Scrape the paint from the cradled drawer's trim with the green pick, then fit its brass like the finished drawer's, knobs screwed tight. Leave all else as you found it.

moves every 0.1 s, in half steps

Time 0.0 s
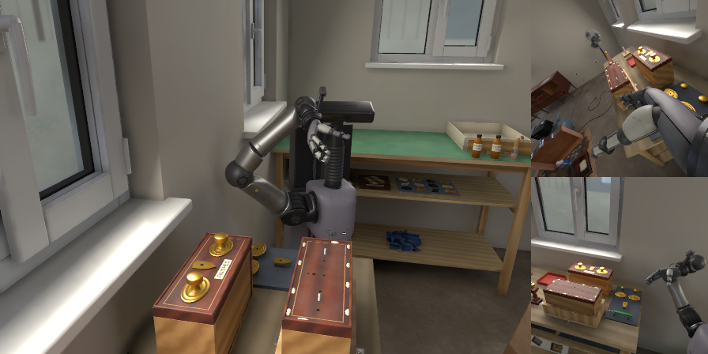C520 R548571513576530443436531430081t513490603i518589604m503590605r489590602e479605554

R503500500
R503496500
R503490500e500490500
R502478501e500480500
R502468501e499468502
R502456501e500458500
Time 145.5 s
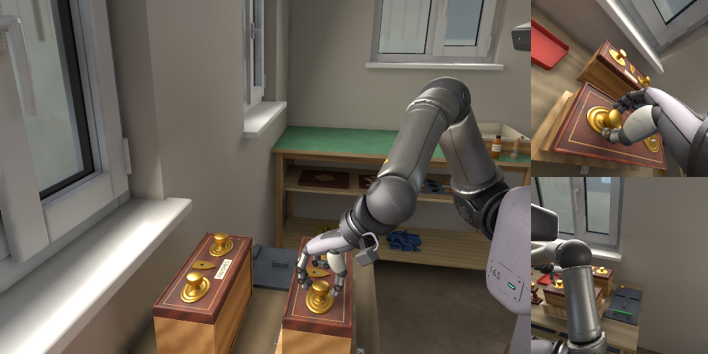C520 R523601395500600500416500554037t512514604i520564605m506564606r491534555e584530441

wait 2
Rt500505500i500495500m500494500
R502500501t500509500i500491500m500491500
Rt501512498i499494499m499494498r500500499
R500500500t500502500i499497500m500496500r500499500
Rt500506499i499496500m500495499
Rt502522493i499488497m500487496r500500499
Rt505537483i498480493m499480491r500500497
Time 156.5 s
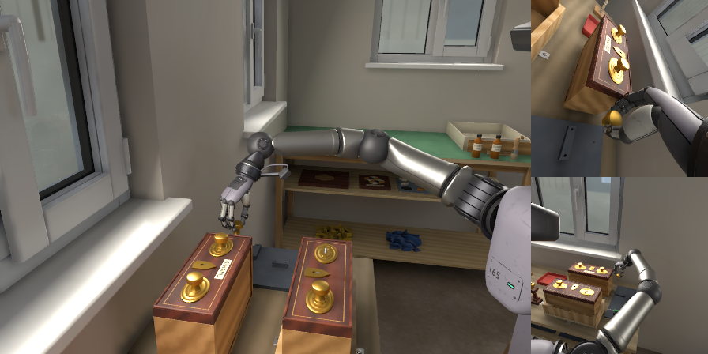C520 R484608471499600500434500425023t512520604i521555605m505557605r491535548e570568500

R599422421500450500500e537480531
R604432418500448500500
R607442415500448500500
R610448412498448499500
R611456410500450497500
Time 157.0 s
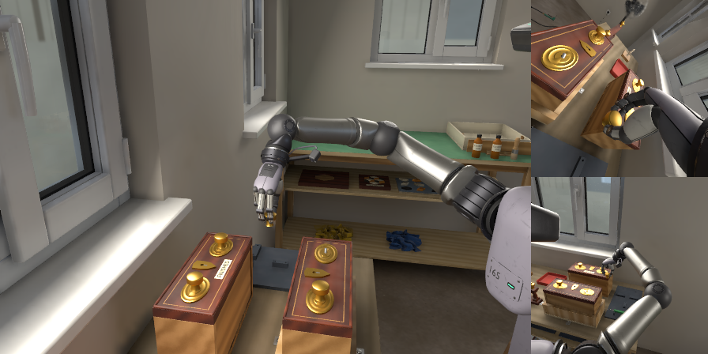C520 R504595454499600500464500407023t512520604i521555605m505557605r491536547e577564505

R612464408500450497500
R613474407501450498500
R614486410500450500500
R600502419500454500500
R579522436498462499500
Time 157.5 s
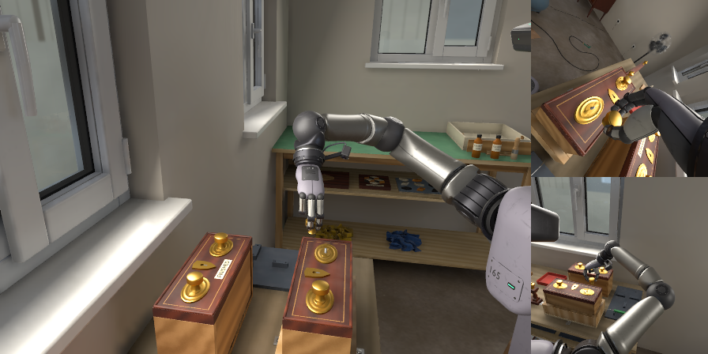C520 R526592437499600500498500400023t512520604i521555605m505557605r491536547e580562506

R553528458498472499500
R528522476
hold
hold
R503500497
hold
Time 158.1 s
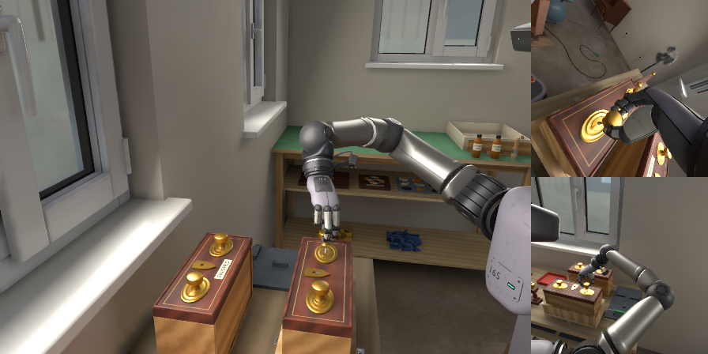C520 R531595433499600500507500400023t512520604i521555605m505556605r491536547e579563506

hold
R501502498
R501504498501498498500
R501512498
R501516498
R501518498
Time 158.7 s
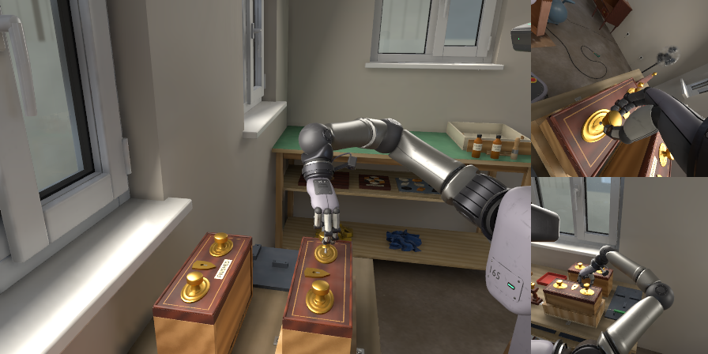C520 R531597433500600500508500400023t512520604i521555605m505557605r491536547e579563506

R501518498
R501514498
R501510498
R501506498
hold
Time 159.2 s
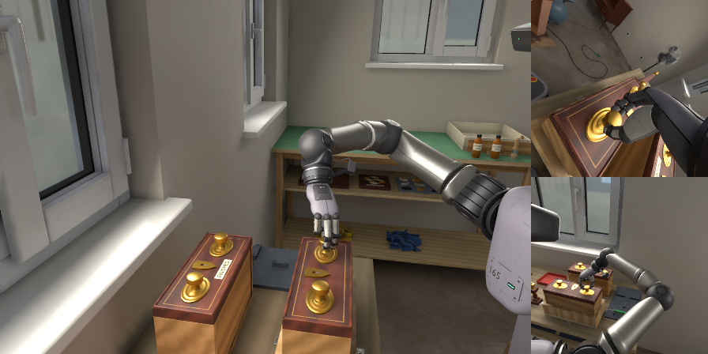C520 R531600433500600500508500400023t512520604i521555605m504556605r491536547e579564507

hold
R501502498500546500500e523508522
R501502498500592500500
R501502498500626500500
R501502498499638502500
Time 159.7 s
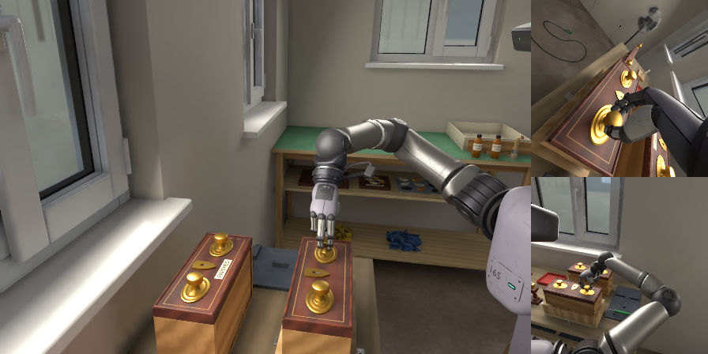C520 R531600433500600501462501408023t511521604i521555605m505557605r491536547e584564510

R501502498497642500500e536466507
R501502498497642500500t504517495i497491497m501492497
R501500498497644503500
R501500498499646502500e490412434
R501500498500650503500
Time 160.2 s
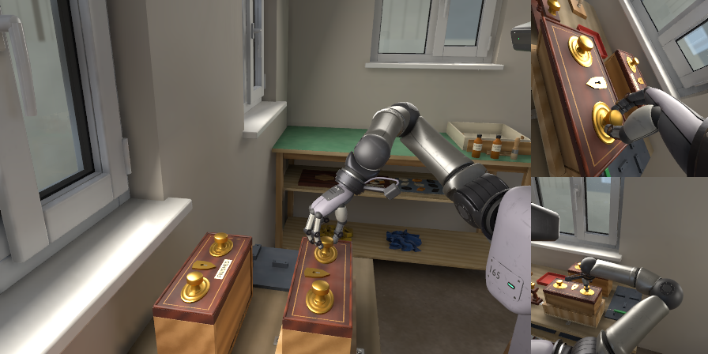C520 R531600433502600500402502481023t512522604i520556605m506558605r491536547e588552507

R501500498500650503500
R503500500500652503500e467414371
R503500500500652503500
R503500500502650501500e461454369
R504500498502650501500
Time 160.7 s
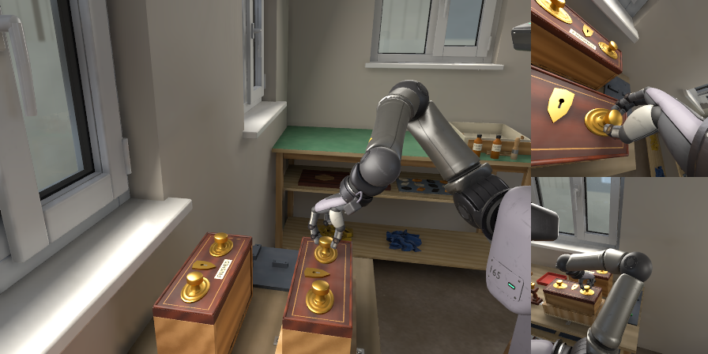C520 R530600433500600498434502575023t513521604i520556605m506557605r491536547e582536483

R504502498503650500500
R505502497503650500500e481482373
R505502497503650500500e498480364
R505500497503646500500t501514496i499491498m500493498e511482361
R503500497502602501500t500506499i499496499m500497499e518488388
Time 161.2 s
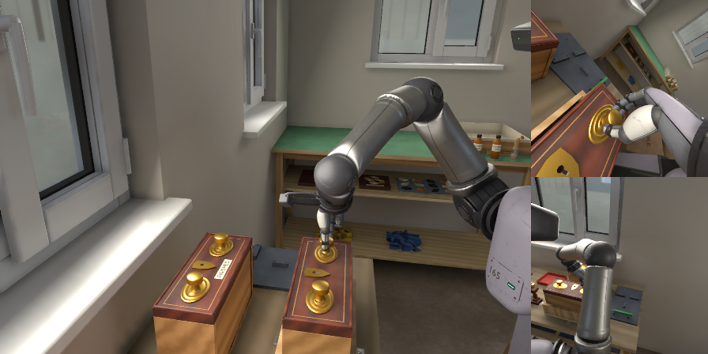C520 R531600433500600500530500595023t514520604i520556605m506556605r491536547e579532457

R501500496502544501500t499500500i500501500m500501500e523488423
R501500498499474502500t499498500i500502500m500502500
R501500498500418500500t500497500i500503500m500503500e538472513
R501500498500382500500t500496500i499504500m500504500
R501498498500366500500t499496500i499505500m500505500r500499503e548470571
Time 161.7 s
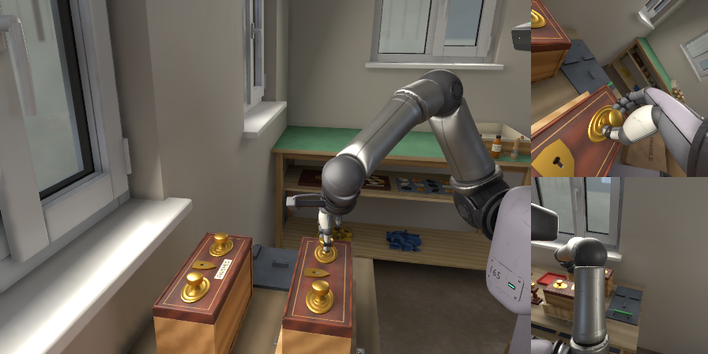C520 R531600433500600500499500600032t514517604i520560605m506561605r491536547e585528451

R501496498500360500500t499498500i500504500m500503500r500499504
R501496498500360500500r500499504e541490614
R503498497500358500500r500499505e514522652
R504500495500358500500r500499504e485566690
R501500496499358502500e474604701
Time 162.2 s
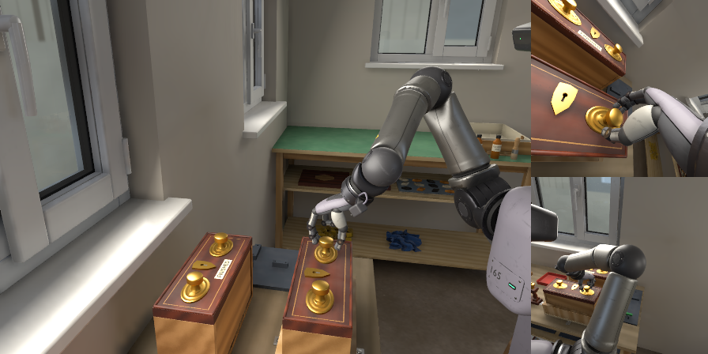C520 R531600433502600500416502553036t513515604i520563605m506563605r491534554e590528476

R498498499497360503500r500500502e485620682
R499496502497362503500
R500496500499362504500
R500496500500360503500e510606594
R500498500500360503500
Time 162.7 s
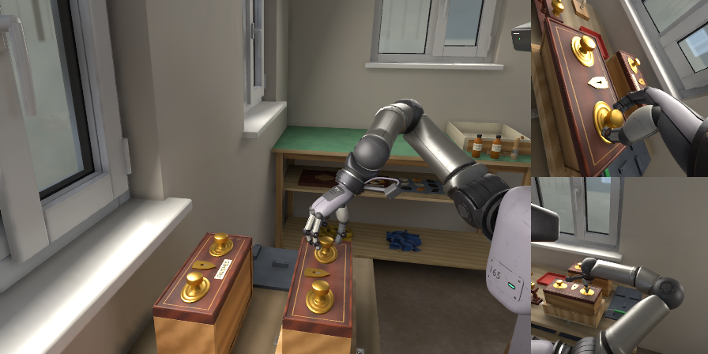C520 R531600433502600500408502460036t513515604i520563605m506563605r491534555e590550506

R497498500500358503500
R497500500497358503500
R498498499497358503500
R498498499497358503500
R500498497497358503500
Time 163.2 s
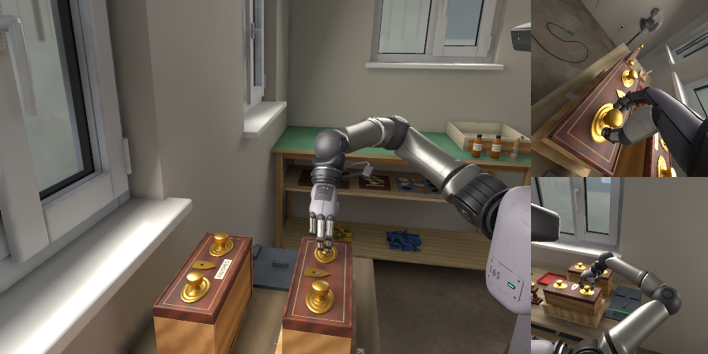C520 R531600434501600502482502402036t513515604i520563605m506563605r491534555e584562510

R501498496497356500500
R501498496497356500500
R501498496497356500500t500502500i500497500m499498500
R501498496497358500500t500505500i500494500m499496500
R503498497498360499500m500496500e432504407
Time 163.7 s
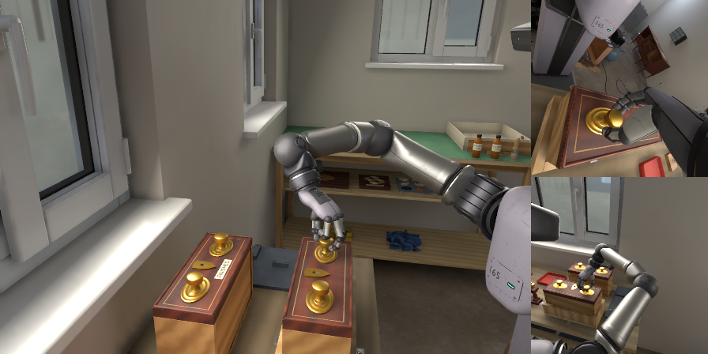C520 R530600434499600501572501431030t513518604i520560606m505561605r491534556e569562496

R503498497498394499500t500504500i500495500m500496500
R503498497498436499500t500501500i500499500m500499500
Rt500505499i500497499m500499500r500500499
Rt500511497i499493498m500496498r500500497
Rt501516496i499491498m500493498
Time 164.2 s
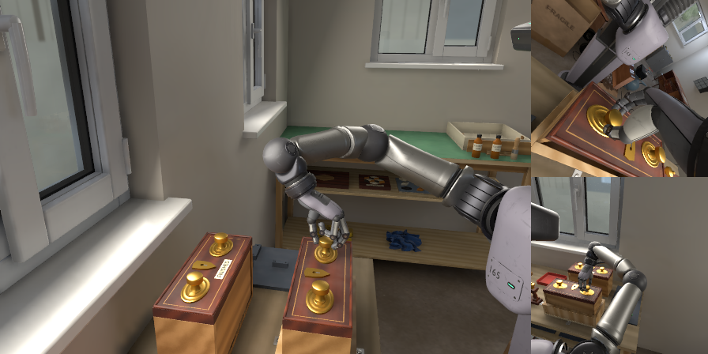C520 R530600433500600499593500462025t513521604i520558605m505558604r491534554e563563487

Ri499492498
R504498498502516501500t501519494i499490497m500492497r500500498
R503498500502560501500t502522493i498488497m500491497r500500498
R503498500502602501500t502523492i498487496m500490496r500500498
R501498498500632500500t503522493i498488497r500500498
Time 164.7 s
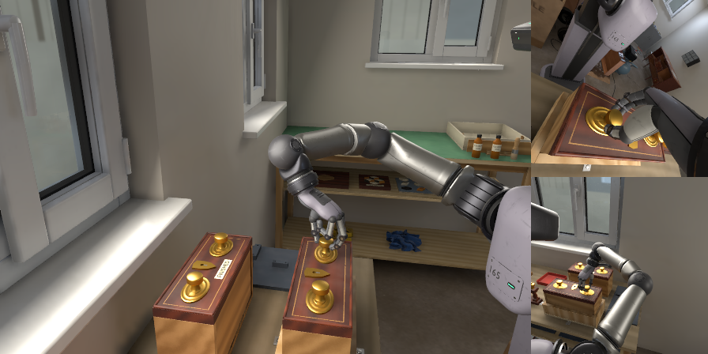C520 R531600433499600501575501434023t512522604i520557605m506557604r491534551e566562492

R501498498498644499500t503523492i498487496m499489496r500500498e574504592
R501498498498648499500
R501498498497648500500r500501498
R501498498497648500500t503520494i498489497m500491497
R500498497496648502500t503518495i498490497e573488547
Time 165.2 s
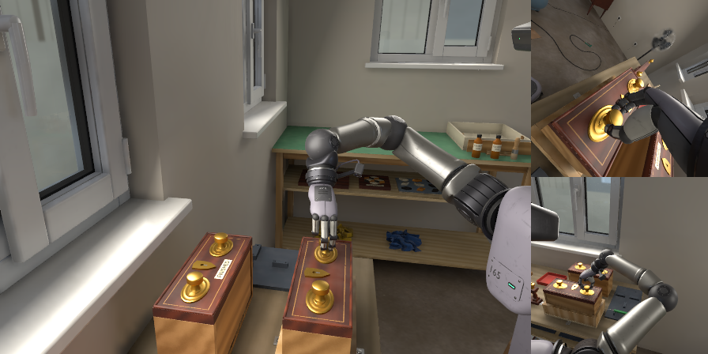C520 R531600433501600502482502402023t512522604i520557605m505557604r491535548e582561508

R500498497496646502500t503516496m500492498r500501499
R500498497496644502500t503513496i499492498m500494498
R501498498499642502500t502512497r500501499e533432478
R501498498499642502500e509430458
R501498498499644502500t502514496i498491498m500493498e484434440
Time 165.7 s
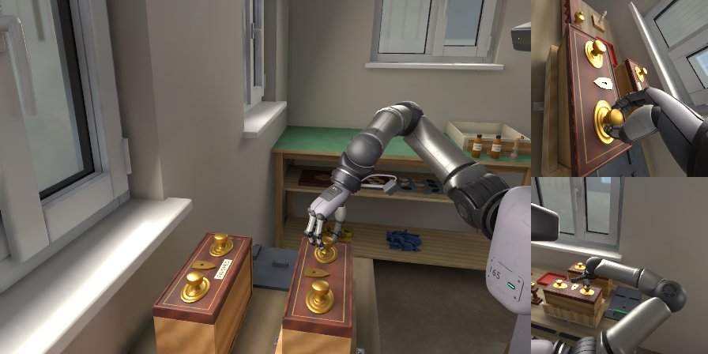C520 R531600433502600501408502461024t512522604i521557605m505558605r491536547e590552508

R500498497500648503500t503517495i498489497m500491497e469428418
R501498498500648503500t503518494
R501498498502650504500t503519494e464422374
R501498498502650504500
R501498498503650503500
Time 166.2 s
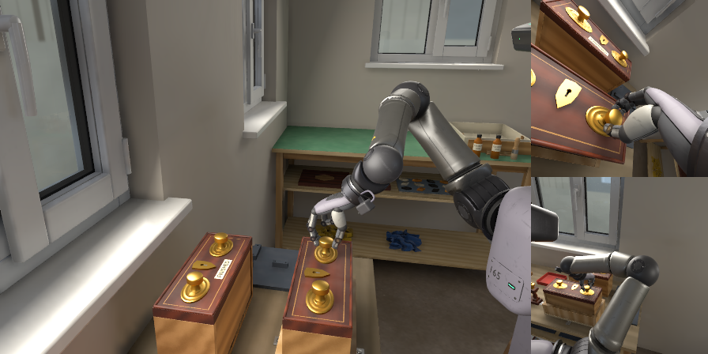C520 R531600433501600499420501560023t513521604i520557605m505557605r491536547e584537488

R501498498502648501500
R501498498502648501500t502518494
R501498498502648501500e472492386
R501498498502626501500t501512497i499493498m500495498e490490393
R501496498502546501500t500504500i500498500m500499500
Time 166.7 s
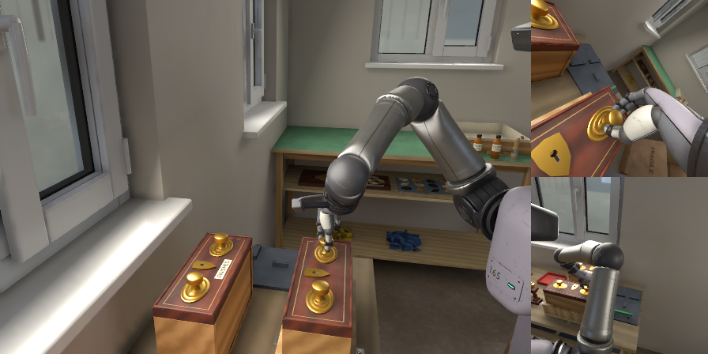C520 R531600433501600500504500600024t513521604i520556605m505557604r491536547e578532463

R501496498500460503500t501500500i500501500m500501500
R503498500499394502500t501498500i500503500m500502500
R503498500500364500500t501497500i500504500m500503500e544486588
R501498498500354500500t500496500i500505500m500505500
R503498497500352500500t499496500m500503500r500499504e531524635
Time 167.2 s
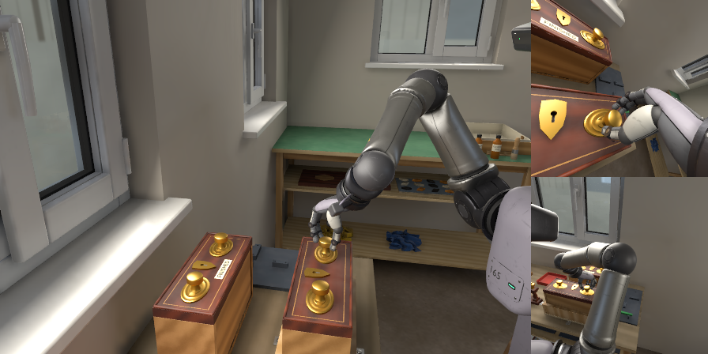C520 R530600434501600499436501577033t514517605i521562605m505562605r491536547e586529471

R504500495500352500500t499498500m500502500r500498505e514562659
R504500495500352503500m500501500r500498506e503598669
R501498498500352503500r500499505
R500498500500354503500e514616634
R500498500500358503500r500500502
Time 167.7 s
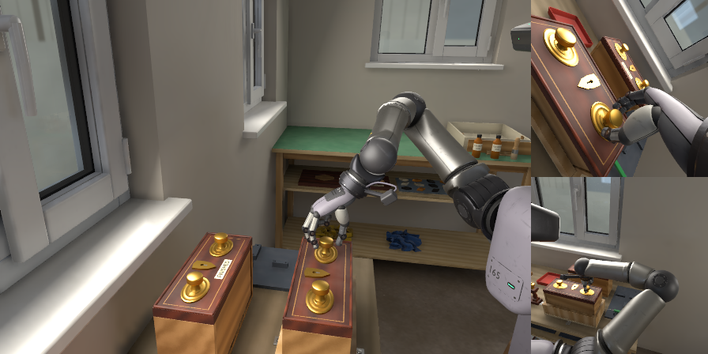C520 R531600433502600500401502485036t513515604i521563605m505563605r491534554e589545501

R500498500500360503500i499500500
R498498499499362502500r500500501
R498498499499360502500
R498498499497358503500
R498498499497354503500
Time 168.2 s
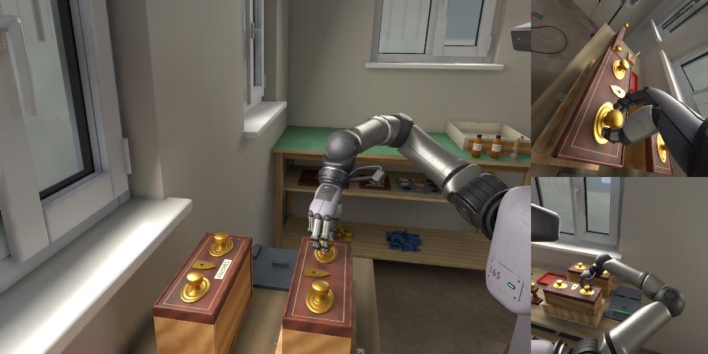C520 R531601434502600501456502410036t513515605i520563605m505563605r491534556e587561511

R498498499497352503500
R500498497496350502500
R501498496497350500500e417506428
R502498494496350499500t500503500i500497500m500498500
R502498494497350500500t500505500i500495500m500496500
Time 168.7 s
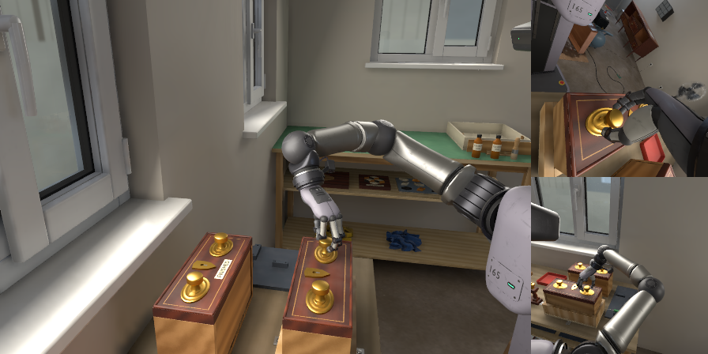C520 R531600434500600501555501416033t513516605i520562605m505562605r491534556e573563500

R501498496498352499500t500505500i500495500
R503498497498388499500t500505500i500495500m500496500
R503498497498432499500t500502499i500498499m500500501
Rt501516496i499492498m500494498r500500499
R503498500500490500500t502529489i498485495m500488495r500500497
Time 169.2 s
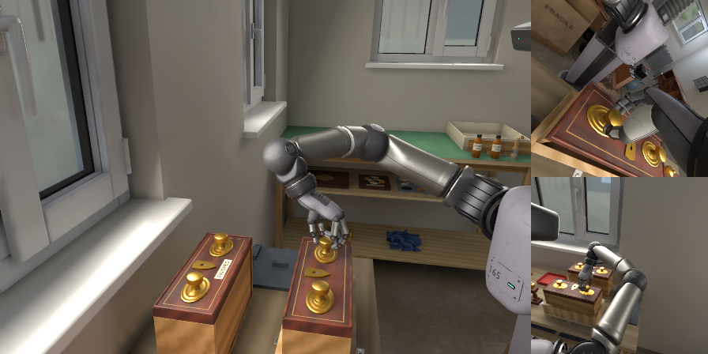C520 R530600433500600500593500462024t513521604i519558605m505558605r491534555e563562487

Rt503535485i498482494m499484493
Rt503532485m499486494
R504498498502518501500t503531486i498482494r500500498
R504498498502560501500t502530487r500500498
R504498498502602501500t502527490i499485496m500488496r500500498e544506573
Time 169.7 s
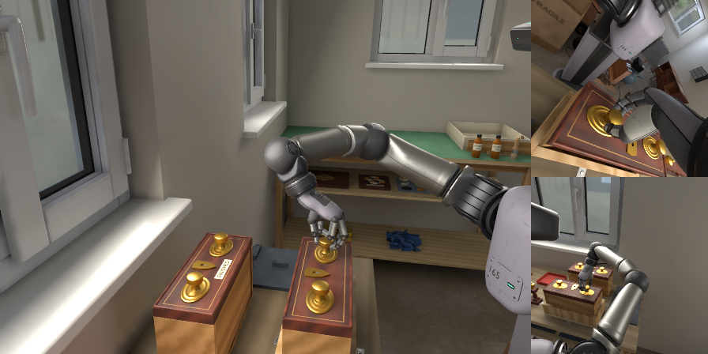C520 R530601433500600501585501448022t513522604i519557605m504557604r491534551e564562488

R504498498500632500500t501522492i499487497m500490497r500500498
R501498498498644499500t501519494i499489497m501492498r500500498
R501498498497648500500t502514496i499492498m501494498r500501498
R501498498497648500500t502510498i499494499m500496499r500501498
R501498498497648500500t502508498i499495499m500497499r500501498e580498563
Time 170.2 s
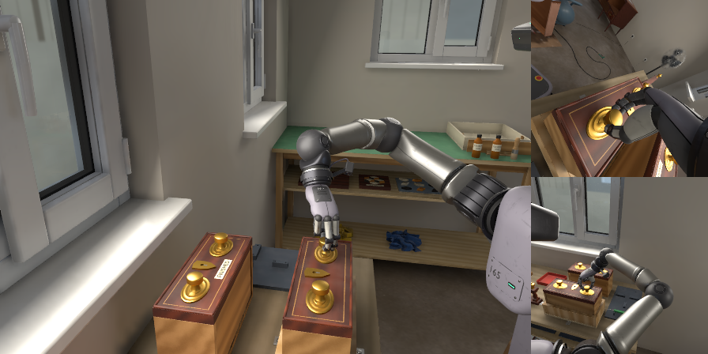C520 R531601434500600502502502400024t512522604i520558606m505558605r491535548e578562506

R501498498497646500500t502507499
R500498497497644500500t502508498m500496499r500501499
R501498496499642502500t502512497i499492498m499494498
R500498497499642502500t503516495i499490497m499492497e529436480
R501498498499642502500t503517495e506434461
